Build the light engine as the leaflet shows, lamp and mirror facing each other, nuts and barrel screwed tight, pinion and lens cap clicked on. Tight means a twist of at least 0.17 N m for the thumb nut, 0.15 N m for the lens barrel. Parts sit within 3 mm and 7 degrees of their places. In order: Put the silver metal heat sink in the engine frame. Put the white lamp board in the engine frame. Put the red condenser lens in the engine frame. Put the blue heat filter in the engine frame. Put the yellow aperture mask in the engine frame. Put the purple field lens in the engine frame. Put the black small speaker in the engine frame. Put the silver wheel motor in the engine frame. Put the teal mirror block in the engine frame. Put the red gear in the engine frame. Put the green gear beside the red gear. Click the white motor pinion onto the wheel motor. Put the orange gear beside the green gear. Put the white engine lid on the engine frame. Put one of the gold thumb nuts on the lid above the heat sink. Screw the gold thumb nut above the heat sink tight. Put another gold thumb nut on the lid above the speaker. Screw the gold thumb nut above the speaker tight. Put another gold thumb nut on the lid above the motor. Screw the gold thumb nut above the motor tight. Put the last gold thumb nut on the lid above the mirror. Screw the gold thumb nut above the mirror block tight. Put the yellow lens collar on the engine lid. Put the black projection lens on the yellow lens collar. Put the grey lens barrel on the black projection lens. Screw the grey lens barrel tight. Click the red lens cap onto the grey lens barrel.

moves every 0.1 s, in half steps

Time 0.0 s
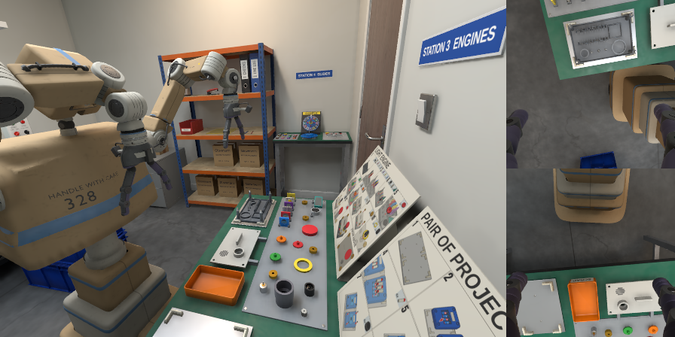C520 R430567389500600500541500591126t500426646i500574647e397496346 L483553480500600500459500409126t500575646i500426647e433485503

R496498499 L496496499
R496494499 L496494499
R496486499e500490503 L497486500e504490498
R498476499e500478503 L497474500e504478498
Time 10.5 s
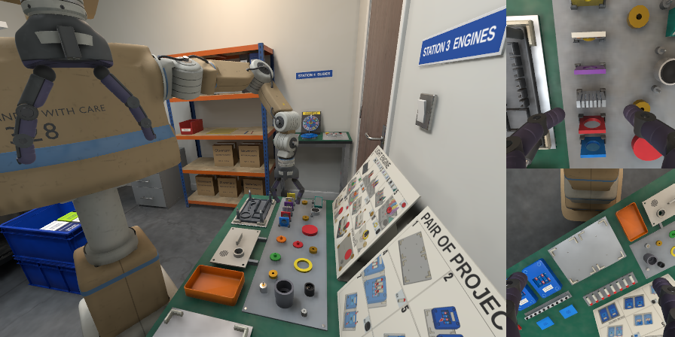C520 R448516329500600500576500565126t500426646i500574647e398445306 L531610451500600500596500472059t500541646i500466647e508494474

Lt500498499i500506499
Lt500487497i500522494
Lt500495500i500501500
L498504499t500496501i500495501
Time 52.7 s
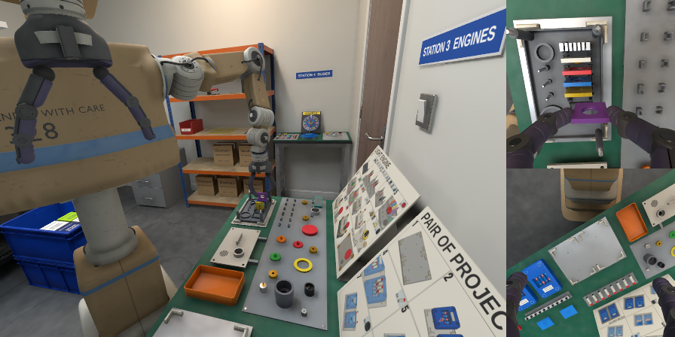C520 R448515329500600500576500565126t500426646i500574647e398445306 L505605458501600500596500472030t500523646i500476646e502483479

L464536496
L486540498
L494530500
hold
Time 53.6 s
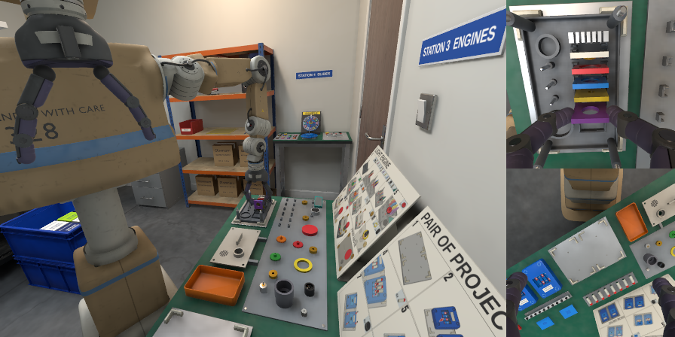C520 R448515329500600500576500565126t500426646i500574647e398445306 L503613458500600500596500472030t500523646i500476646e506489476

L500500500
L498504499
L497506500
L497508500
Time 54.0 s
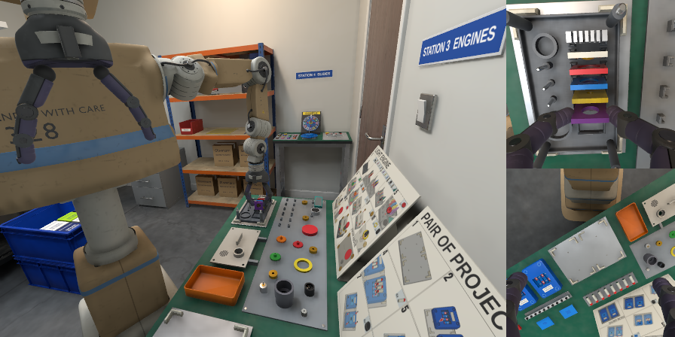C520 R448516329500600500576500565126t500426646i500574647e398445306 L503614458500600500596500472030t500523646i500476646e507491476

L497508500
L497508500
L497508500
L497506500
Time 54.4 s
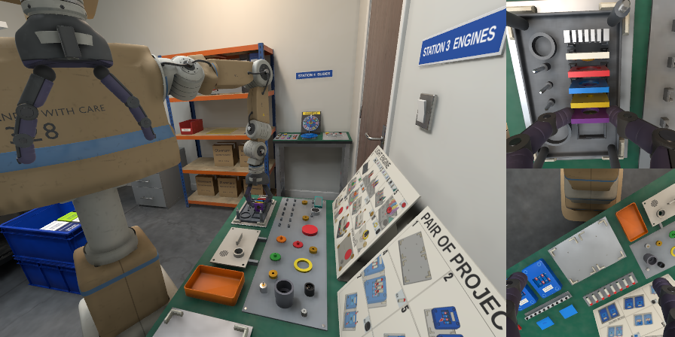C520 R448515329500600500576500565126t500426646i500574647e398445306 L503617458500600500596500472030t500523646i500476646e508493475

hold
L497496500
hold
hold
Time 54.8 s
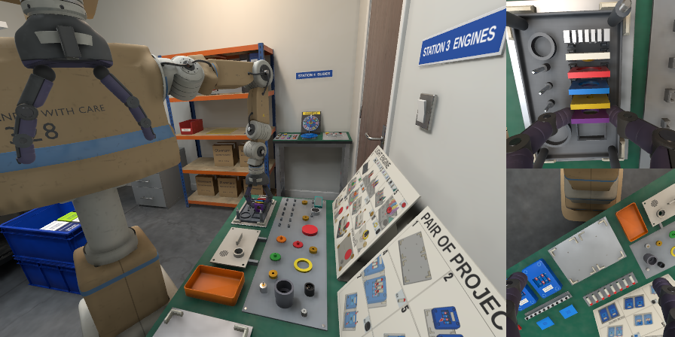C520 R448516329500600500576500565126t500426646i500574647e398445306 L503617458500600500596500472030t500523646i500476646e508493474

hold
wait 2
Lt500489496i500516495
Lt500495498i500507498
Lt500501500i500499500
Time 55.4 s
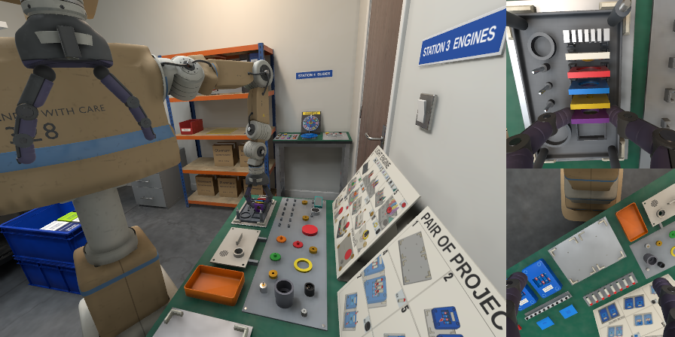C520 R448515329500600500576500565126t500426646i500574647e398445306 L503617458500600500596500472032t500524646i500475646e508493474

Lt500502500i500497500
Lt500504500i500496500
Lt500506500i500494500
L497498500i500496500
hold
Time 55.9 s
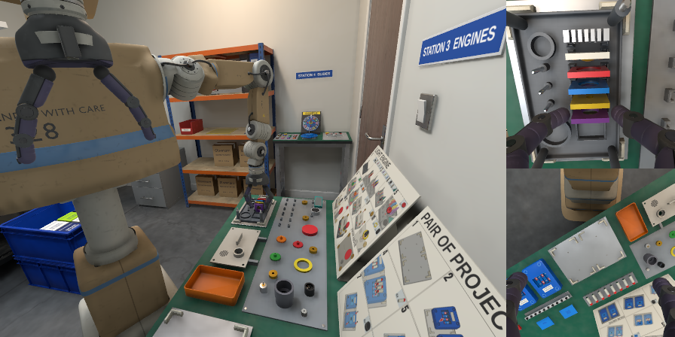C520 R448515329500600500576500565126t500426646i500574647e398445306 L503617458500600500596500472043t500530646i500470646e508493474

hold
hold
hold
L500480500
L503458500
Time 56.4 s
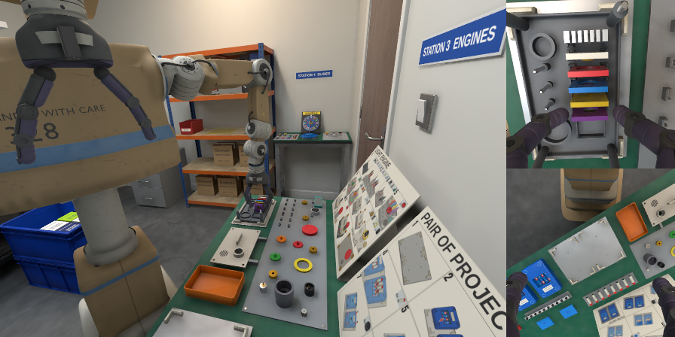C520 R448516329500600500576500565126t500426646i500574647e398445306 L503615458500600500596500472045t500531646i500470646e508492475

L527442496500492500500
L556438492500480500500
L588454488500472500500
L612478487500470500500
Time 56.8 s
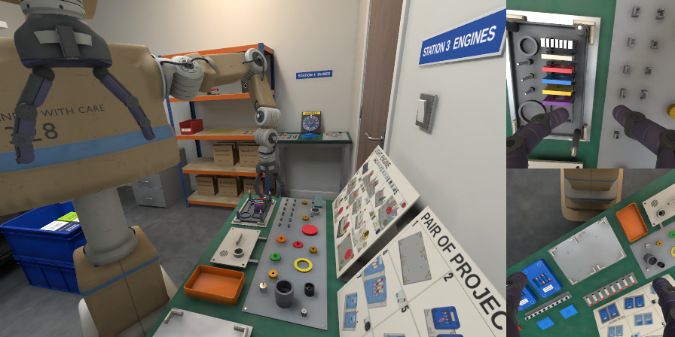C520 R448515329500600500576500565126t500426646i500574647e398445306 L517605456500600500599500486045t500531646i500469646e503484478

L625494485500470500500
L626496483500470500500
L622498482501470498500
L621500484501470498500
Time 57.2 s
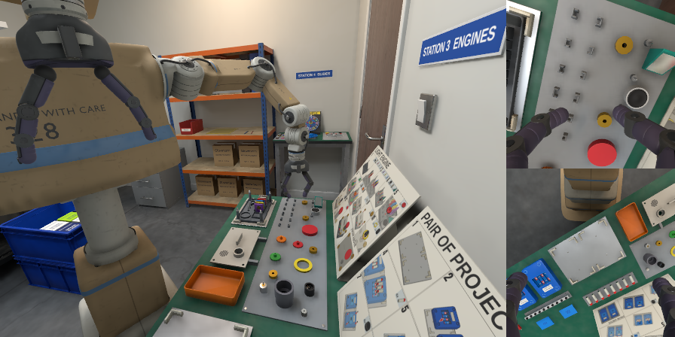C520 R448516329500600500576500565126t500426646i500574647e398445306 L544605453500600500600500508045t500531646i500469646e510492472

L602518487501472498500
L577540489501474498500
L545554493501484498500
L520554498
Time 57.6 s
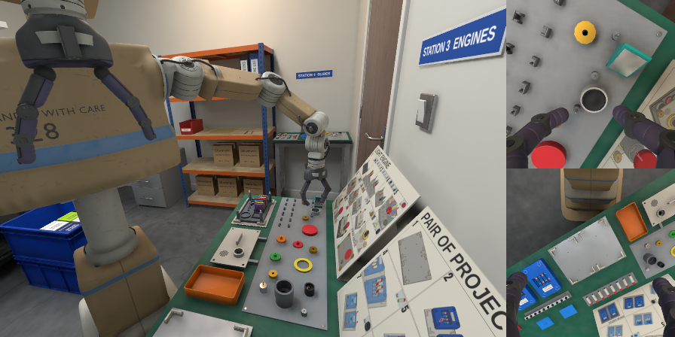C520 R448516329500600500576500565126t500426646i500574647e398445306 L559614451499600499597501524045t500531646i500469646e518505460

L503534503
L496514502
hold
hold
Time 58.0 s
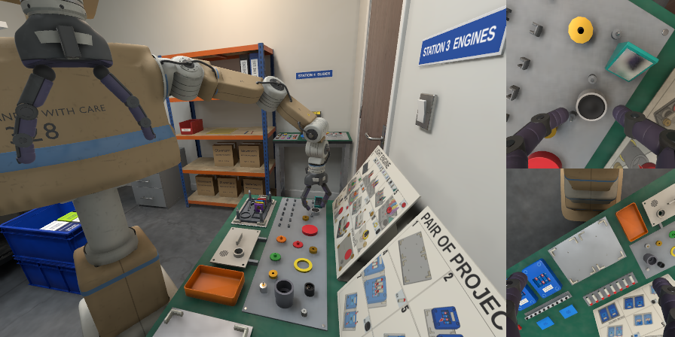C520 R448515329500600500576500565126t500426646i500574647e398445306 L559617451500600500597500523045t500531646i500469646e519509458

L497504500501500498500
L497514500
L497518500
L497518500
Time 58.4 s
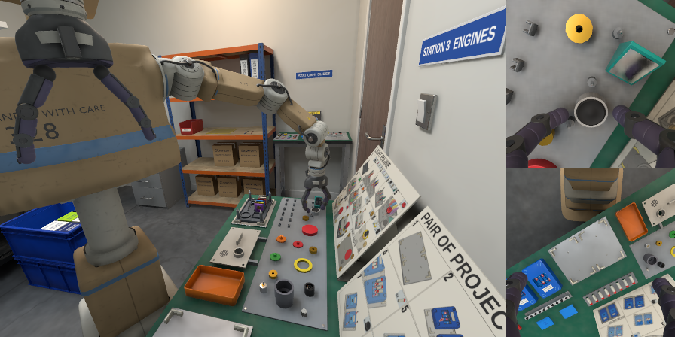C520 R448515329500600500576500565126t500426646i500574647e398445306 L559621451500600500597500523045t500531646i500469646e519511456

L497508500
hold
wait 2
Lt500495500i500505500
hold
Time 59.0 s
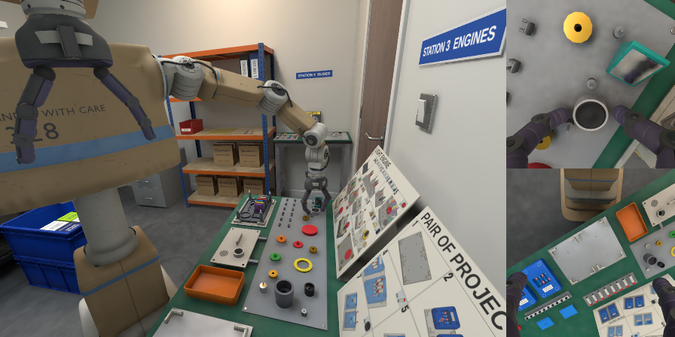C520 R448515329500600500576500565126t500426646i500574647e398445306 L559622451500600500597500523043t500530646i500470646e519512455

Lt500495500
Lt500495500i500504500
Lt500495500i500504500
Lt500499500i500501500
Lt500497499i500507499
Lt500493497i500513496
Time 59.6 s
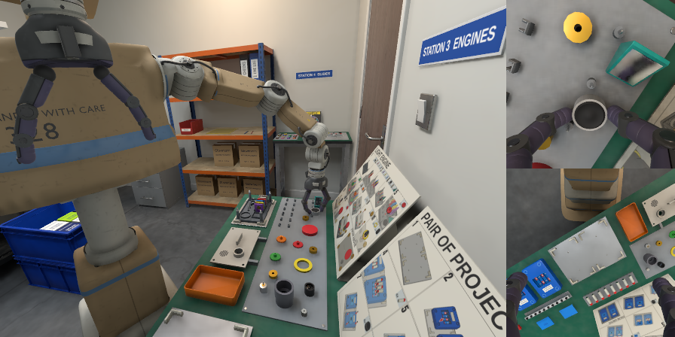C520 R448515329500600500576500565126t500426646i500574647e398445306 L559622451500600500597500523033t500524646i500475647e519512455

Lt500489496i500517494
Li500515495
L494484500t500489497i500516495
L494464500
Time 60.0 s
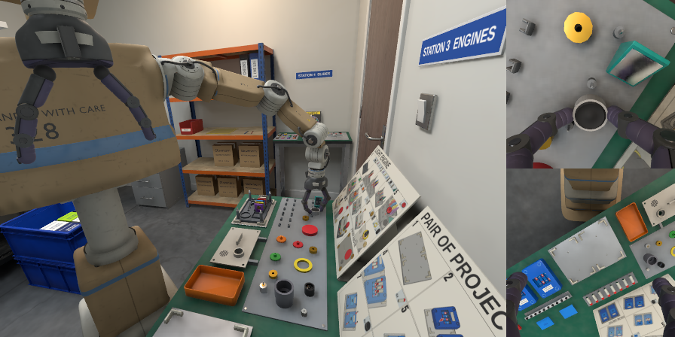C520 R448516329500600500576500565126t500426646i500574647e398445306 L559621451500600500597500523031t500524646i500476646e519511456

L479444500500486500500
L452434501500462500500
L419444503500440500500
L391466502500428500500
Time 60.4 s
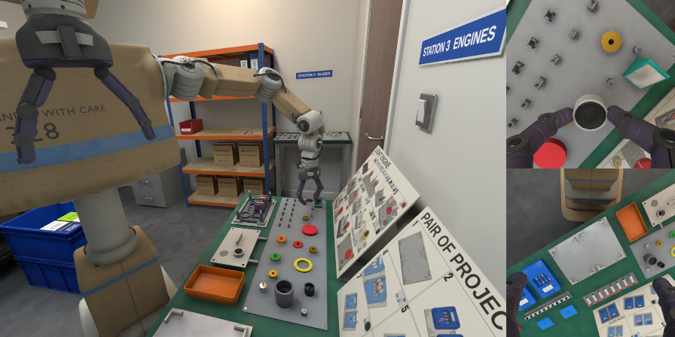C520 R448515329500600500576500565126t500426646i500574647e398445306 L551610451501600501589499545030t500524646i500476646e515499466

L375488502499424502500
L370496503499422502500
L370498503497422500500e474474531
L371496504497424500500e476478522
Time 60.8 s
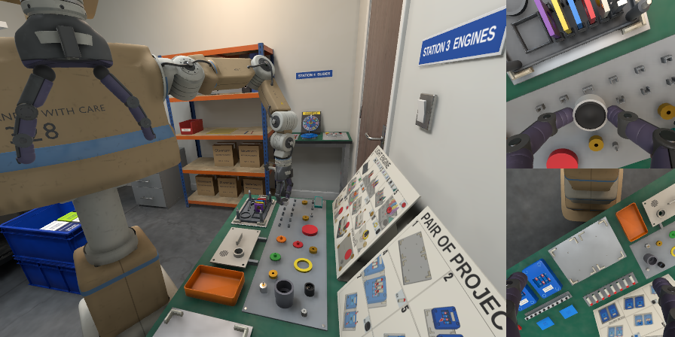C520 R448515329500600500576500565126t500426646i500574647e398444306 L525609452501600502553498585030t500524646i500476646e509490474

L370498503496424502500e483482517
L373498505497426503500e489490509
L381504502499426502500e497504503
L395520503499432502500
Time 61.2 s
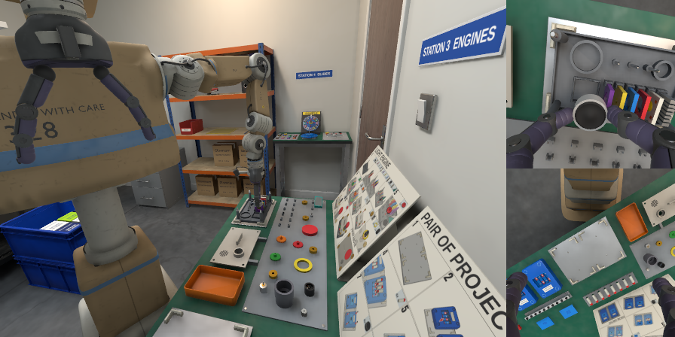C520 R448516329500600500576500565126t500426646i500574647e398445306 L500609452500600501502499600030t500524646i500476646e506488476

L422534502499448502500
L457540501500474500500
L480534502500492500500
L492516501500498500500
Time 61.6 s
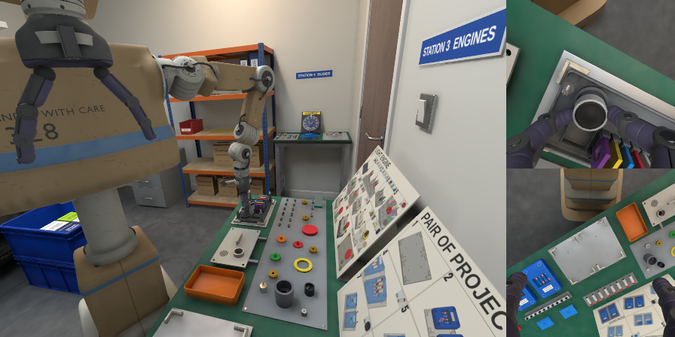C520 R448516329500600500576500565126t500426646i500574647e398445306 L489617452500600501477499597030t500524646i500476646e510497472

hold
hold
hold
L500500500
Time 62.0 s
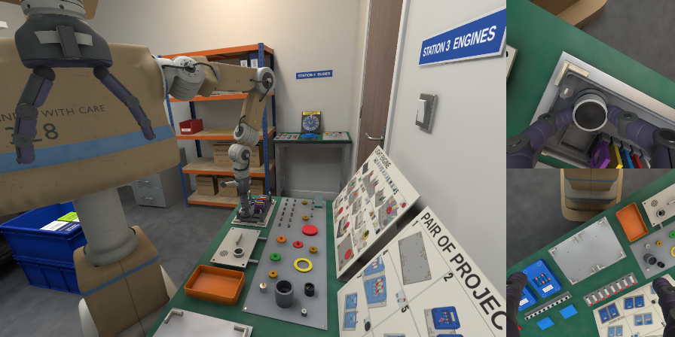C520 R448515329500600500576500565126t500426646i500574647e398445306 L489618452500600501477499597030t500524646i500476646e510498472

L500502500
L497504500
L497504500
L497504500
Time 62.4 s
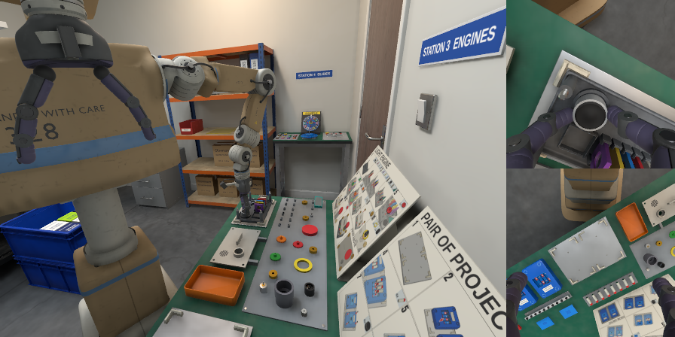C520 R448516329500600500576500565126t500426646i500574647e398445306 L489619452500600501477499597030t500524646i500476646e510499472

L497504500
hold
L497500500
hold
hold
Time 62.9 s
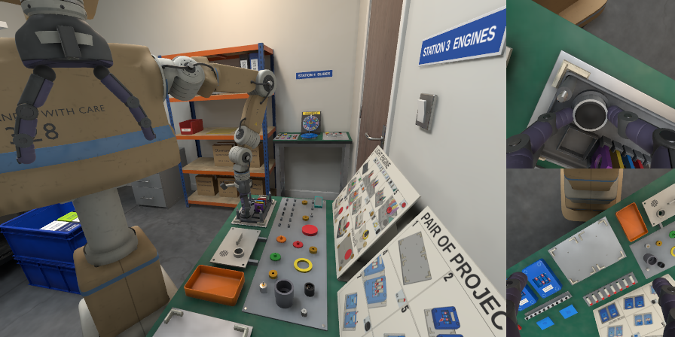C520 R448516329500600500576500565126t500426646i500574647e398445306 L489620452500600501477499597031t500524646i500476646e511500471

Lt500491498i500512497
Lt500497499i500504499
Lt500501500i500499500
Lt500503500i500497500
Lt500503500
hold
Li500499500
Lt500501500i500499500
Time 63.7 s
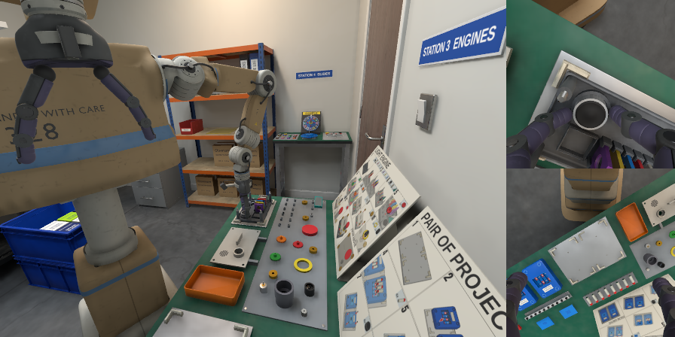C520 R448515329500600500576500565126t500426646i500574647e398445306 L489620452500600501477499597038t500528646i500473646e511500471

L497494500
L500478494500502500500i500499500
L500464482500504500500
L504468451500510500500
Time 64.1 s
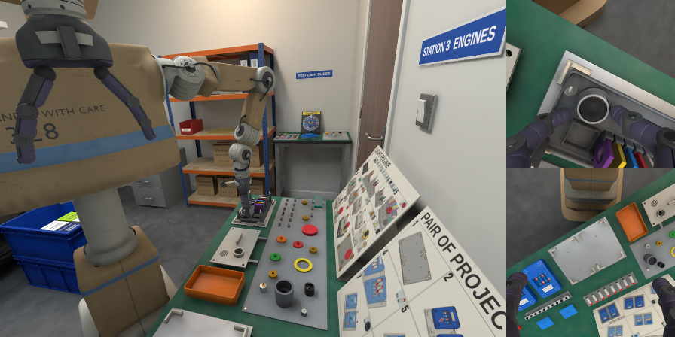C520 R448515329500600500576500565126t500426646i500574647e398445306 L489616451500600501478499598039t500528646i500472646e510497472

L510478420500516500500
L512488395500520500500
L514494387500520500500
L515498382500522500500
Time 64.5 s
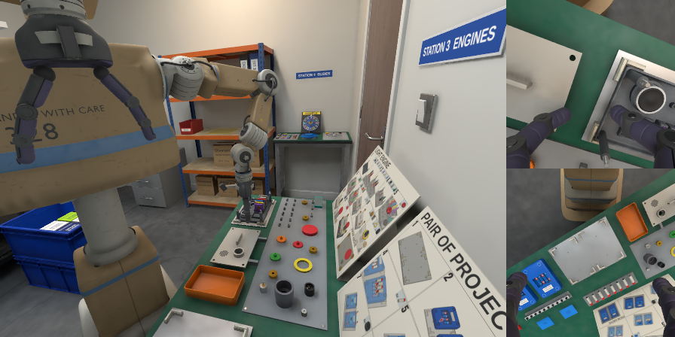C520 R448516329500600500576500565126t500426646i500574647e398445306 L492614431499600500491500600040t500528646i500472646e514504466

L515498382500522500500e543558403
L515498382501522498500
L517496384501522498500
L513496383500522500500
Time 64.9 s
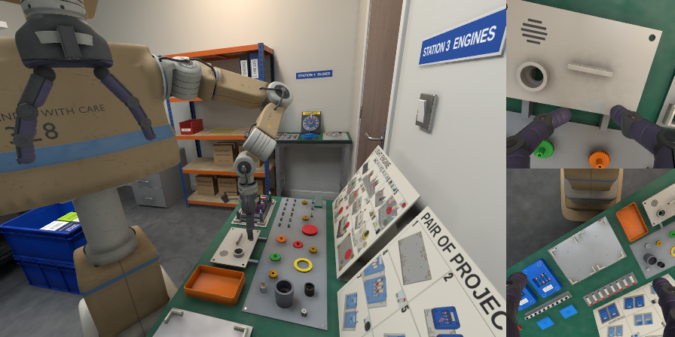C520 R448516329500600500576500565126t500426646i500574647e398445306 L496614406500600500507500600040t500528646i500472646e522515444

L513498385500522500500
L513498385501522498500
L513496385501522498500
L513496385500522500500e495504394
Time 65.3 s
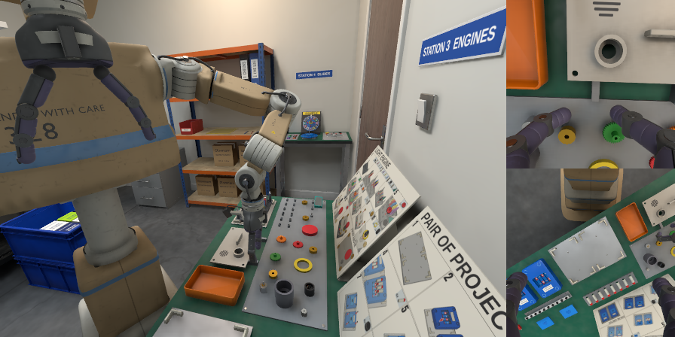C520 R448515329500600500576500565126t500426646i500574647e398444307 L500614382500600500523500597040t500528646i500472646e524519422

L514496394500520500500e490498406
L510496417498516499500e487498426
L505496441498512499500
L502496470
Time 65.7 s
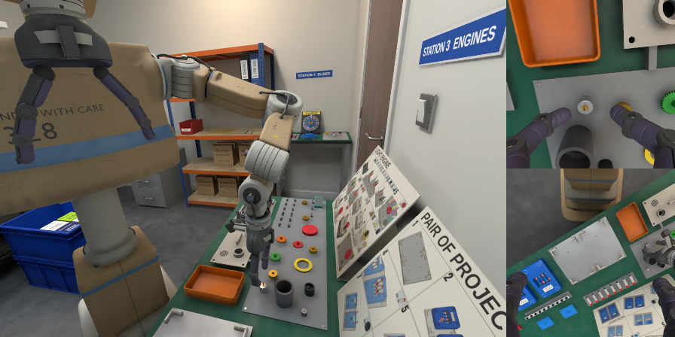C520 R448515329500600500576500565126t500426646i500574647e399444307 L503614363499600500535500594040t500528646i500472646e522519406

hold
hold
hold
L499508502t500495500i500505500
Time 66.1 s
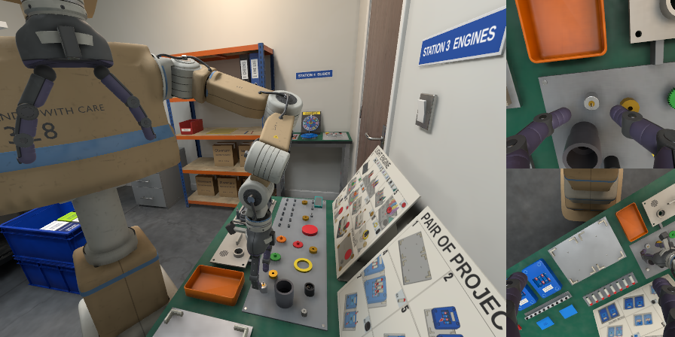C520 R448515329500600500576500565126t500426646i500574647e399444307 L503614362500600500535500594040t500528646i500472646e522519405

L499518502
L499524502
L497522500500500497500t500497499i500504499
L496522502t500499500i500501500
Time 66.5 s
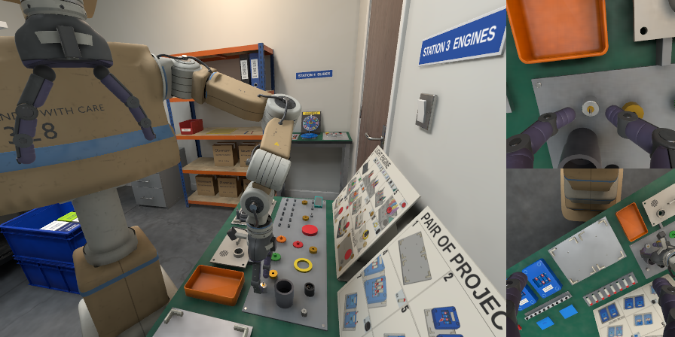C520 R448515329500600500576500565126t500426646i500574647e399444307 L503618363500600500535500594029t500523646i500477646e521521405

L497520500t500496499i500506499
Lt500492498i500511497
Lt500501501i500499501
L497498500t500504501
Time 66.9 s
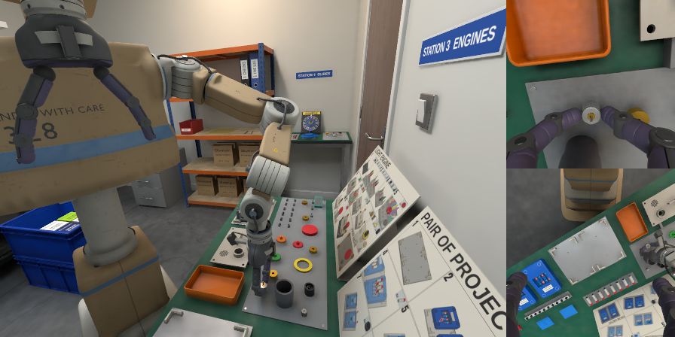C520 R448515329500600500576500565126t500426646i500574647e399444307 L503621363501600500535500594018t500518645i500483645e520523404

Lt500505501i500493502
Lt500496500i500504500
Lt500495500i500505500
Lt500495500i500505500
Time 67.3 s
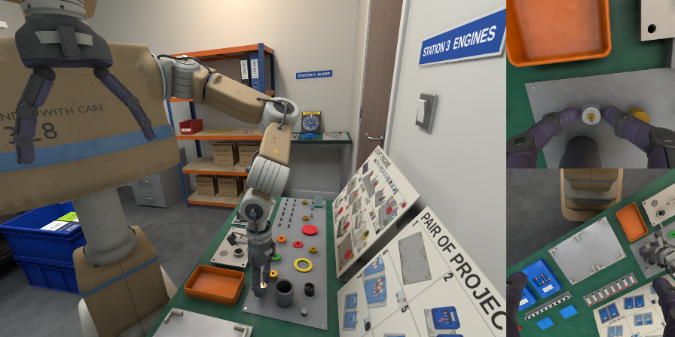C520 R448515329500600500576500565126t500426646i500574647e399444307 L503622363501600500535500594021t500519646i500482647e520523404

Lt500495500i500505500
Lt500495500i500505500
Lt500499499i500503499
Lt500496498i500508497
Lt500493497i500513495
